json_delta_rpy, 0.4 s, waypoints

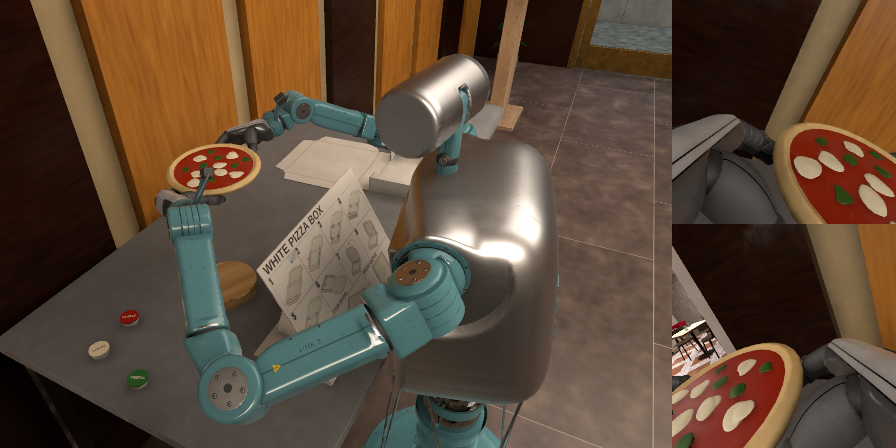R 580 -107 318, 0 90 -44, 100 -3 -5, 96, tips 17 -8 122, 21 105 124, 4 106 126. L 580 36 318, -1 -90 -43, -100 -1 4, 92, tips 16 7 123, 21 -95 126, 4 -106 125. Base. Camera 42 789 885, 24 -77 -59, -96 -29 -2

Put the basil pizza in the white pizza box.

{"right": {"position": {"x": 0.4, "y": 0.7, "z": -0.1}, "rotation": {"roll": -0.1, "pitch": 0.0, "yaw": 0.0}, "thumb": {"thumb_x": 0.2, "thumb_y": 0.4, "thumb_z": 0.0}, "index": {"index_x": 0.0, "index_y": 1.8, "index_z": -0.7}, "middle": {"middle_x": 0.0, "middle_y": 0.2, "middle_z": 0.0}}, "left": {"position": {"x": 0.6, "y": 0.3, "z": 0.1}, "thumb": {"thumb_x": 1.5, "thumb_y": 0.0, "thumb_z": 0.0}, "index": {"index_x": 0.0, "index_y": 0.1, "index_z": 0.5}, "middle": {"middle_x": 0.0, "middle_y": -0.1, "middle_z": 0.2}}, "base": {"forward": -11.1, "left": -11.1, "turn_left": -0.1}}
